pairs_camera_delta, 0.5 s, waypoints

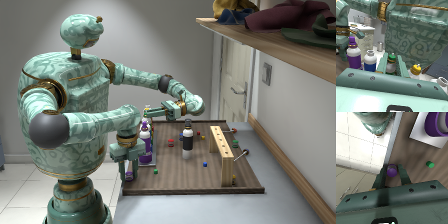R -133 216 1052, 0 95 33, 86 -17 49, 34. L -79 7 1254, -94 16 -30, -34 -30 89, 24. Base. Camera 570, 0 -95 -32

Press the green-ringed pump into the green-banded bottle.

R: position x=+0 y=+0 z=+0 | L: position x=+0 y=+3 z=+2 rotation rx=+0.0 ry=+0.0 rz=-0.2 grip=-24 | base forward=+0 left=+0 turn_left=+0.0
